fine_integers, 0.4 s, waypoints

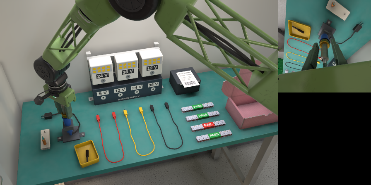R 1009 -29 137, 0 0 -100, 99 -14 0, 37. Base. Camera 431 522 931, 32 -67 -67, -90 -43 0
100899,-2937,13737,23708,20581,-17,3729,0,0,0

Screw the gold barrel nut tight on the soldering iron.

100918,-2919,13683,15671,27197,-3,3729,-9,13,4
